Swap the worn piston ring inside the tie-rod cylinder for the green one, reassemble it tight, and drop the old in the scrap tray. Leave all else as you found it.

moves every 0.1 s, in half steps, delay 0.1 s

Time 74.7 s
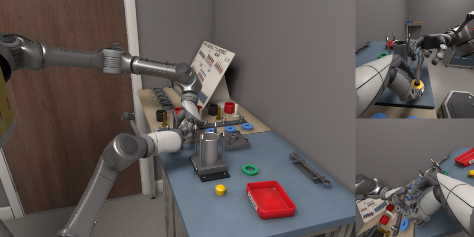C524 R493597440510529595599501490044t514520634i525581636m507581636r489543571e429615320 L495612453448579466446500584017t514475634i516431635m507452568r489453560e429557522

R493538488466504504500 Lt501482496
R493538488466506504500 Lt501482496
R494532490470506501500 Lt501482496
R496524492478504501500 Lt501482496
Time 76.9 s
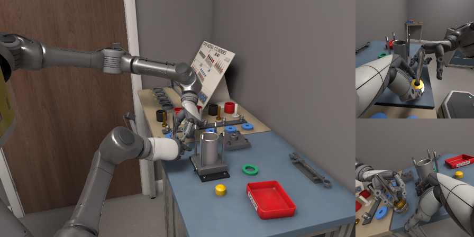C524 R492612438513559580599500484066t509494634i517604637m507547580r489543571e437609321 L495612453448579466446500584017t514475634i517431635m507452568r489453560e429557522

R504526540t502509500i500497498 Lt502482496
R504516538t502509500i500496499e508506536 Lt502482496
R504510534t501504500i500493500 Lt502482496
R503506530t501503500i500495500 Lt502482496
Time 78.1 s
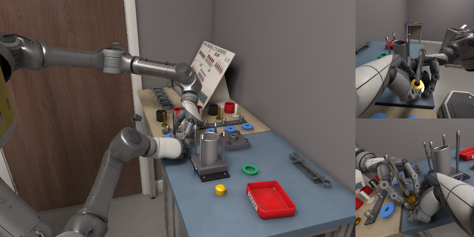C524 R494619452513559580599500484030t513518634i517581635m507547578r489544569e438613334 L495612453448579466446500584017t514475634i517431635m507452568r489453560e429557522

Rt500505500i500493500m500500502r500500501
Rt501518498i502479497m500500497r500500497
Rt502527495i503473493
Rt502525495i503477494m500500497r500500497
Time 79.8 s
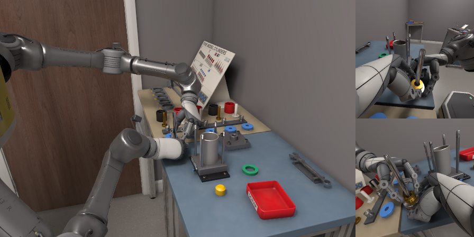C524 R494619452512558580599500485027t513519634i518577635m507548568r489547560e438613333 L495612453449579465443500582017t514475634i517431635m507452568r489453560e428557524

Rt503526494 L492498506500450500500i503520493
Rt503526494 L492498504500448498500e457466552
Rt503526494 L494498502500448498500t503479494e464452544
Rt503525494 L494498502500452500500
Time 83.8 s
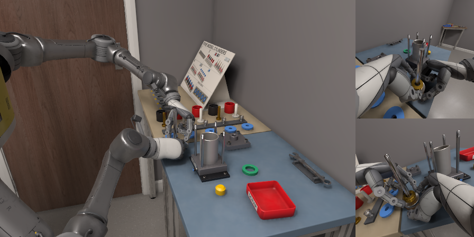C524 R494619452513559580599500485027t513519634i518577635m507548568r489547560e438613333 L495612454471579447412500548025t514479634i516421635m507453580r489457571e416548538

L502498492500568500500
L502498492500558502500t500498500i500503500
L500498494500532502500t501496500i500505500
Li500505500
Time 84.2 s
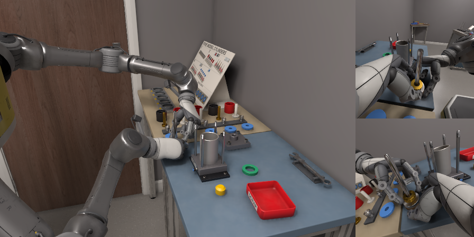C524 R494619452512559580599500485027t513519634i518577635m507548568r489547560e438613334 L495611453450579464442501582025t514478634i516421635m507453580r489457571e428556524

Rt506526494 L496500502502502502500t500501500i500505500
Rt506526494 L498498500502502500500i500505500
Rt506526494 Li500505500
Rt506526494 L498500500502488500500i500505500e491496512
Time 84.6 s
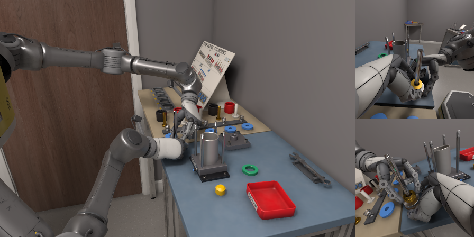C524 R494619452513559580599500485027t513519634i518577635m507548568r489547560e438613333 L495611453448579467447501584021t514477634i516427636m507453580r489457571e429557522

Rt506526494i501476493 L496500506502458500500i500503500
Rt506526494 L492500508500438500500t500495500i500505499e442476573
Rt507526494i502476493 L490498508498434500500t501489498i501509497m500500497r500500497
Rt506526494 L492498506500434500500t501486498i502513496
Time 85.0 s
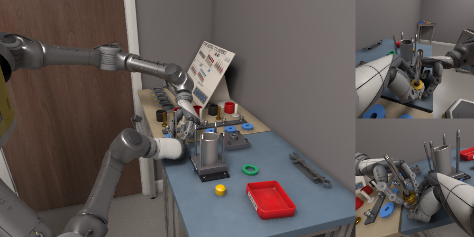C524 R494619452512558580599499485027t513519634i516577635m507548568r489547560e438613334 L495612453458579456427499568020t514478634i516430636m507453580r489457571e422553532

Rt506526494 L494500506500438498500t501488497m500500496r500500497
Rt506526494 L492498504498452498500t501487497i502513496m500500497r500500497
Rt506525494 L490498499498464498500t501486497m500500497r500500497e473494521
Rt506526494 L490498497498468500500t501487498m500500497r500500497e461558522
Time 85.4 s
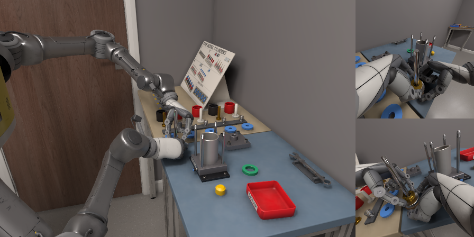C524 R494619452513558580599499485027t514520634i517577635m507548568r489547560e438613334 L495612454480579442405500532018t514476634i517431635m507453576r489457568e414541541

Rt506526494 L490498499498468500500t501487498m500500497r500499497e455588518
Rt506526494 L492498498498468498500t501488498m500500497r500499497e458588510
Rt506526494 L494498498498466498500t501489498m500500497r500499497e466582502
Rt506526494 L494498498498462498500t501489498m500500497r500499497
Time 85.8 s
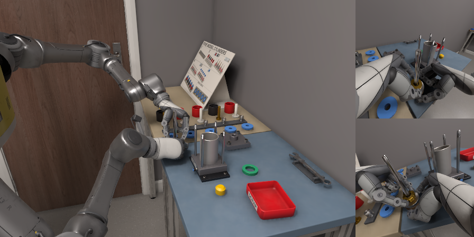C524 R494619452512559580599499485027t513519634i517577635m507548568r489547560e438612333 L494612454494579439400500509017t515474634i516430635m507453572r489456564e406555544

L490500497500440500500t500489498m500500497
L488500497500416500500t500489498m500499498r500499499
L488498497498412498500t500489498r500498499e497614438
L490496495498424498500t500492498i501511497r500499499e517584435
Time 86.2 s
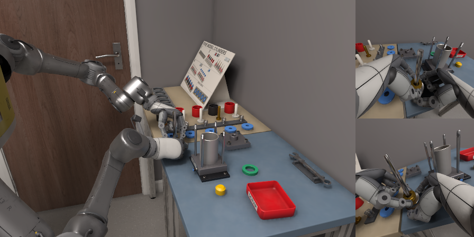C524 R494619452512559580599499485027t513519634i517577635m507548568r489547560e438613333 L494612454520579442406499467017t515474634i516430635m507452569r489455561e400577540

L494496496500454498500t500497499i500504499r500501500
Lt500501500i500499500m500501501
L498496498502494500500
L498498500500502500500i500499500
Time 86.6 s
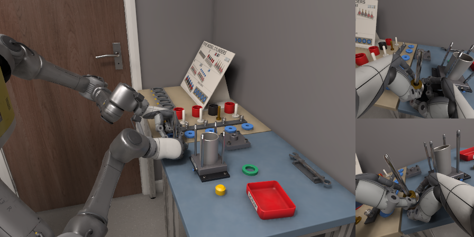C524 R494619452512558580599500485027t513519634i517577635m507548568r489547560e438613334 L493611454540579452423500436019t514475634i516429636m507452568r489455561e402588531

L502500500500530500500t500501500
L506500502500560500500t499503500i500498500e483436555
L508498504500582500500t499505500i500493500m500500503r500501503
L508496504500590500500t499504500i500492500m499500506r500501506
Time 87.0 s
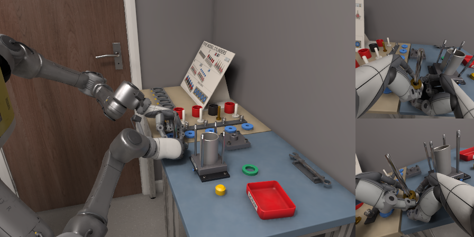C524 R494619452512558580599499485027t513519634i516577635m507548568r489547560e438613334 L494612453528579446411500454021t514477634i516427636m507453569r489455561e400582537

L506494506498570500500i500495500m499500507r500502507
L506492506498544498500m499500507r500501506e531406514
L504494502498532500500t500499500i500501500m500500505r500500505e532416504
L502496500500530500500t500498500m500500502
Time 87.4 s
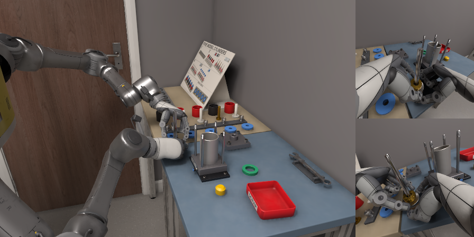C524 R494619452513559580599499485027t513519634i516577635m507548568r489547560e438613334 L494612453498579439400500503028t513480634i516419636m507453576r489457568e404560544

L502496498500530500500m500500502
L504496500500528500500e553404475
L506496502502526500500e545428474
L506498500504532500500
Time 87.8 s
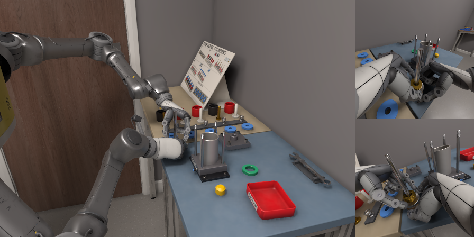C524 R494619452513559580599499485027t513519634i516577635m507548568r489547560e438613334 L494612454485578440403501525026t514479634i516420636m507453579r489456571e412542542

L504498494504546502500
L502496492500558502500
L502496492498564502500t500499500
L501496490500568502500
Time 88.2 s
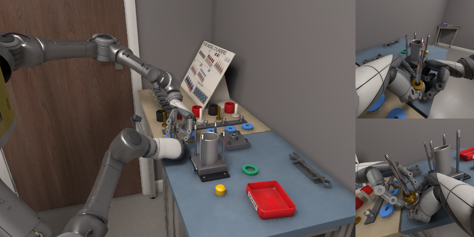C524 R494619452513559580599499485027t513519634i516577635m507548568r489547560e438613334 L495612454468579448416500554026t514479634i516420636m507453580r489456571e418547537

L500498490500564500500t500499500i500503500
L500498492500542500500t501496500i500506500
L498498498502518502500t501495500i500507500
Lt500500499i500507500
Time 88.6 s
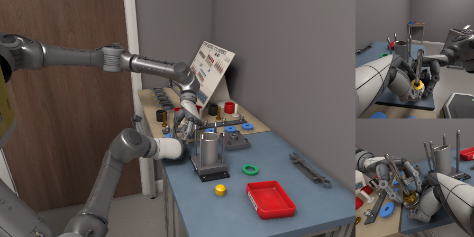C524 R494619452512558580599500485027t513519634i516577635m507548568r489547560e438613334 L495611453450579465444501583024t514478634i516423636m507453580r489456571e429555524

L496500500t500501500i500507500
Li500507500
L498500500500496500500t500499500i500503499
L496500504500472500500t500494499i501507498m500500499r500500499
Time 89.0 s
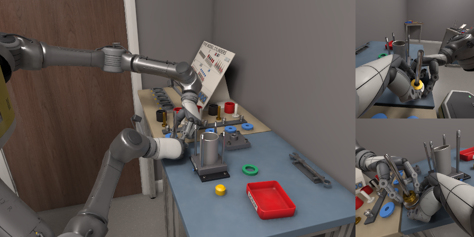C524 R494619452513559580599499485027t513519634i516577635m507548568r489547560e438613334 L495611453448579467446500584020t514477634i516429636m507453580r489456571e430555523

L494500506500444500500t501489498i502511496m500500497r500500497
L492498508500434500500t501487498i502513496
L490500506500434500500t501488498m500500496r500500497
L492500504500436498500t501487497i501513496m500500497r500500497e458432548
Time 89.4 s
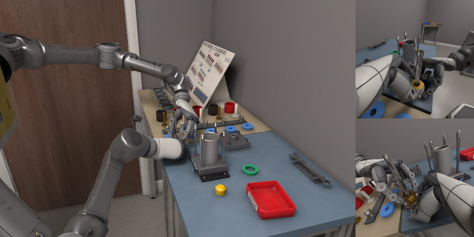C524 R494619452512559580599499485027t513519634i516577635m507548568r489547560e438613333 L495611453461579453422499563018t514476634i517431635m507453578r489456569e420552534

L492498504500446498500t501487497m500500497r500500497
L492498502498460498500t501487498m500500497r500499497e483464517
L490498497496470500500t501487498m500500497r500499497e471528519
L490500497498470500500t501487498m500500497r500499497e461574520
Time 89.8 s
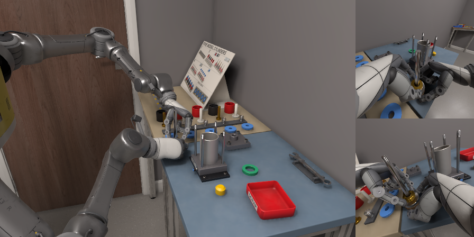C524 R494619452512558580599499485027t513519634i516577635m507548568r489547560e438612334 L495611454483580442404500528017t514476634i516431635m507453574r489456565e414539541

L492500498498468498500t501488497m500500497r500499497e457590516
L494498498498468498500t500488497m500500497e460588508
L494498498498470500500t500488497m500499497r500499498
L492500496500462500500t500489498r500499499
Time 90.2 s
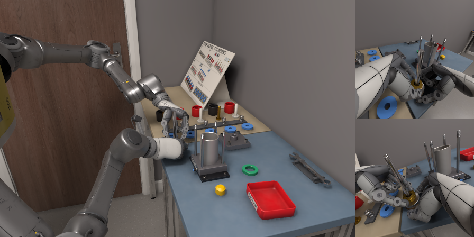C524 R494619452512559580599499485027t513519634i516577635m507548568r489547560e438613333 L494611454496579439400500507017t514475634i516430635m507453570r489455561e406556545

L490502497500434500500t500489498
L488500497500414498500t500489498m500499499e482630451
L488498495498414498500t500489498e503610438
L492498494498430498500t500489498e519578437
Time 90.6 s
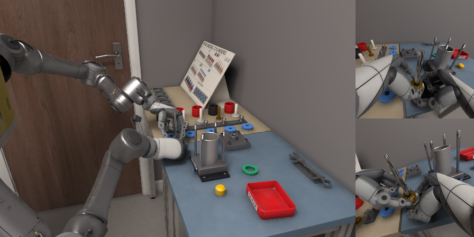C524 R494619452512559580599499485027t513519634i516577635m507548568r489547560e438613333 L494611454522579443407500464018t514475634i516430635m507452568r489454560e400577540

L496498494500462498500t500488498
L498498496t500488497
L498498498500498500500t500488497
Lt500488497
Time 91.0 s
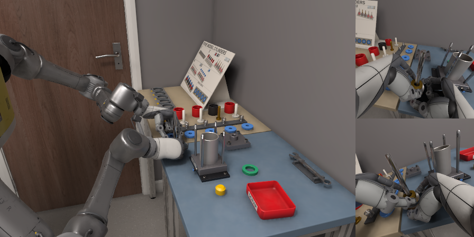C524 R494619452512558580599500485027t513519634i516577635m507548568r489547560e438613334 L494611454540579452423500436018t514475634i516431635m507451567r489454560e402587532

Lt500489498i502512497
L498498498500498500500t500495499i501506499
Lt500501500i500499500
L498498498500498500500
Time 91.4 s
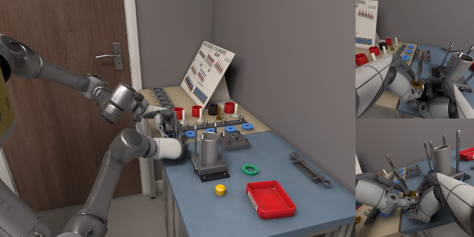C524 R494619452512559580599500485027t513519634i516577635m507548568r489547560e438613333 L493611454540579453423500436018t514475634i516430636m507451567r489454560e402588531

Lt500501500
L502498500500520500500t500501500i500500499
L504500502502550500500t500502500i500499500
L506500504502576502500t499505500i500494500m500500502r500501502e487410565
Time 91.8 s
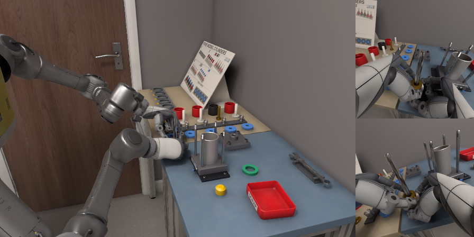C524 R494619452512558580599500485027t513519634i516577635m507548568r489547560e438613334 L494611454537579451420500440021t514476634i516428635m507451567r489454560e401586533

L508498504500592502500t499504500i500491500m500501506r500502505
L508494504498578500500r500501506
L506490506496550498500i500497500m500500506r500501506e527404519
L504492504498534498500t500499500m500500506r500501506e528420507
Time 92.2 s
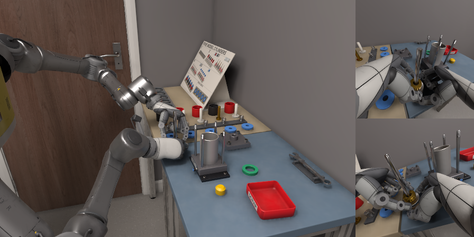C524 R494619452513559580599500485027t513519634i516577635m507548568r489547560e438613333 L494612453504580439400500493028t514480634i516420635m507452572r489456565e402565544

L502496500500528500500t500498500i500501500m500501506e532426498
L502498500500526500500
L502498500500528500500r500500501
L504496500500528500500m500500501e551402473
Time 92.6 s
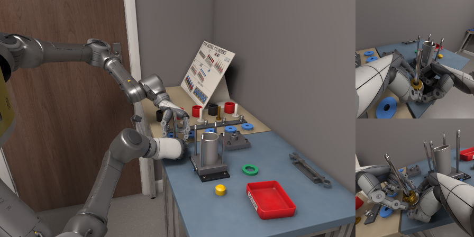C524 R494619452513559580599500485027t513519634i516577635m507548568r489547560e438613334 L494612453490579439401500516027t514479634i516420635m507453579r489457571e408549544

L506496502502524500500
L506498498504532502500
L502498494504548502500
Rt504526494 L500496492500560502500
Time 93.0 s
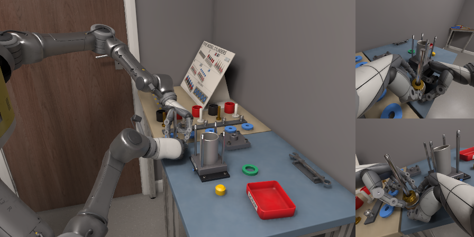C524 R494619452513559580599500485027t513519634i516577635m507548568r489547560e438613334 L495612454478579443407500536026t514479634i516420635m507453580r489456571e416538539

L502496492500564502500
L501496490500568502500e564544423
L502498492500562500500t500498500i500502500e566524419
Rt503526494 L500498494500536500500t501496500i500505500
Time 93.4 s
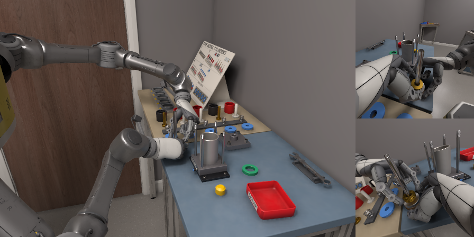C524 R494619452513559580599500485027t513519634i516577635m507548568r489547560e438613333 L495611453455579459433500574026t514479634i516420635m507453580r489456571e425552529

L496500498500514502500
Rt503526494 Lt501496500i500505500
Rt503526495i503475493 Li500505500
Rt503526495 Lt501497500i500505500
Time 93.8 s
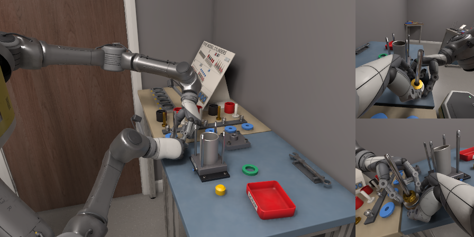C524 R494619452513559580599500485027t513519634i516577635m507548568r489547560e438613334 L495611453448579466446501584021t514475634i516424635m507453580r489456571e430553523

Rt503526494 L498500500502492500500t500502500i500505500
Rt503526494 L496500502502466500500t499500500i500501500
Rt503526494 L494500506500440500500t500494499i500505499m500500499
Rt503526494 L492498508500432500500t501487498i501508498m500500497r500500497e439462571
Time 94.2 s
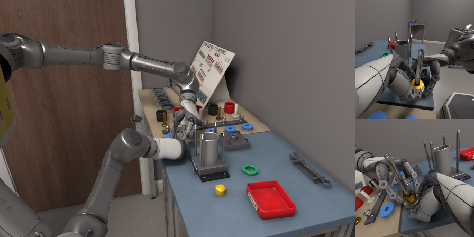C524 R494619452512558580599500485027t513519634i516577635m507548568r489547560e438613334 L495611453452579462438499578019t514476634i516429636m507453580r489456571e427552527

Rt503526494 L492498506500434498500t501485497i501512497e455440554
Rt503526494 L494500504500438498500t501487497m500500496r500500497e472412535
Rt503525494 L494498500498452498500t501486497i502513496m500500497r500500497
Rt503525494 L492498498496470500500t501485497m500500497r500500497e496458506
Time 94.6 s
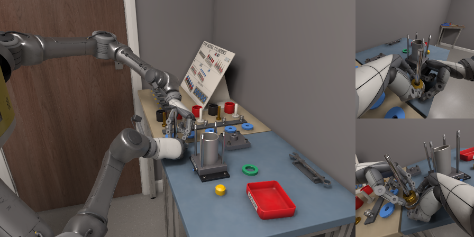C524 R494619452513559580599499485027t514520634i516577635m507548568r489547560e438613333 L495611454475580445408499540017t514474634i516429635m507453577r489456568e417539539

Rt503525494e498498502 L492498496498478500500t501485497m500500497r500500497e475534519
Rt503525494 L492498498498478500500t501485497m500500497r500499497e459580528
Rt503526494 L492496498498478498500t501486497m500500497r500499497e457588524
Rt503525494 L496498498500478498500t501487497m500500497r500499497e467576514
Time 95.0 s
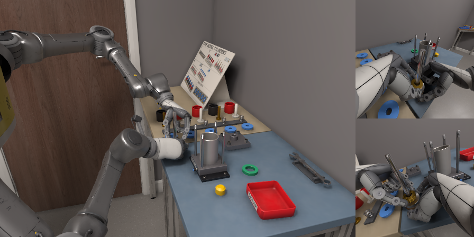C524 R494619452512559580599499485027t513519634i516577635m507548568r489547560e438612333 L494611454486579440402499522016t515473634i517428635m507453573r489456564e412541542

Rt503526494 L498498498500476498500t501488497m500500497
Rt503526494 L496498498498478498500t501487497m500499497r500499498
Rt502526494 L496498500498478500500t501487497
Rt502525494 L496498498500478500500t501487497r500498499
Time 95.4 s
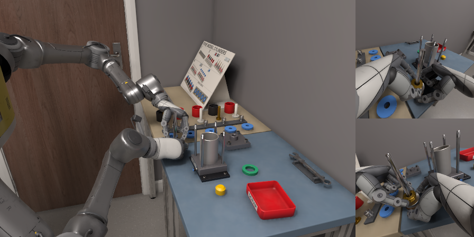C524 R494619452512559580599499485027t513519634i516577635m507548568r489547560e438613333 L494611454497579439400500506017t515473634i517428635m507452569r489455561e405555545

Rt502525494 L494500496500458500500t501487497
Rt502525494 L490500497500426500500t501487497e476618467
Rt502526494 L490498497500412498500t501487497e493618446
Rt502525494 L492498494500418498500t501488498
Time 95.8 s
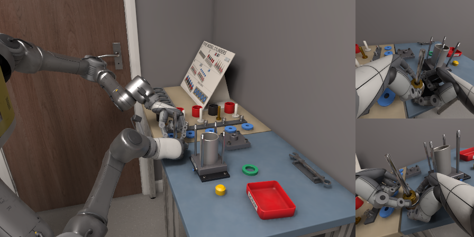C524 R494619452512559580599499485027t513519634i516577635m507548568r489547560e438613333 L494611454516579441404499472017t515473634i517428635m507452568r489453560e400572542

Rt502525494 L494496494500444500500t500494499i500506499
Rt502525494 L496496496500474500500t500499500i500499500
Rt502525494 L498498498502492500500t500500499
Rt502525494 Li501499500
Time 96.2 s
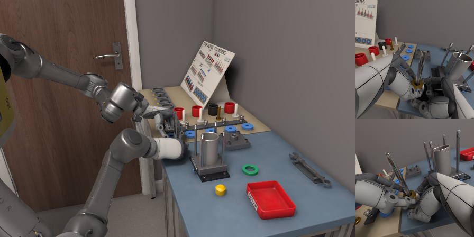C524 R494619452512558580599500485027t513519634i516577635m507548568r489547560e438612334 L493611454540578452423500436018t514474634i516428636m507452568r489453560e402586532

Rt502525494 L502498500502518500500t500501500
Rt502525494 L506500502500548500500t500501500i500499500e484450545
Rt502525494 L506500504500574502500t499505500i500495500m500500501r500501501
Rt502525494 L506500504500592502500i499494500m500501506r500502505
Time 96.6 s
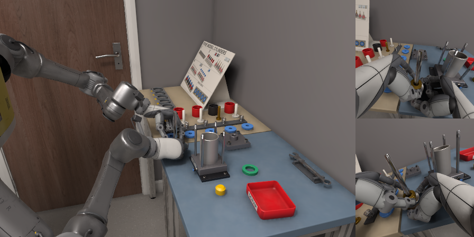C524 R494619452513558580599499485027t513519634i516577635m507548568r489547560e438613334 L494611453532579448414501448020t514476634i517426636m507452568r489453560e401582536

Rt502525494 L508494504498580500500t500503500m500502508r500503507e522376541
Rt501525494 L506490506498548498500m500502508r500503507e525408519
Rt501525494 L502494506500530498500t500499500m499500506r500501506e522432507
Rt501526494 L500496502500524500500
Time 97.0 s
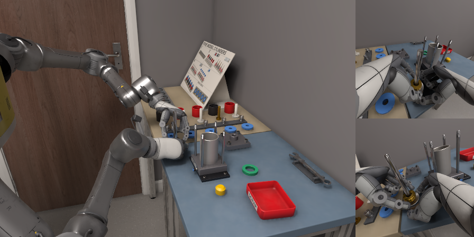C524 R494619452513559580599499485027t513519634i516577635m507548568r489547560e438613333 L494611453501579439400500499026t514480634i516421636m507454576r489456567e404560544

Rt501525494 L502498500500524502500m500499503
Rt501525494 L502498498500524502500r500500501
Rt501525494 L502498498500522500500m500500501
Rt501525494 L502498500500522500500e549408472
